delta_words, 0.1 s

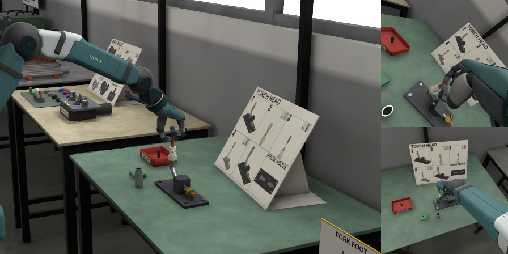R -53 548 1832, 0 100 0, 83 0 56, 0, tips 17 40 105, 19 61 108, 6 45 70. Camera 693, 0 26 97, 100 -1 0

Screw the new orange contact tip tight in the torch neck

R near 1 tipaway 0t503507495i501492496m500500499
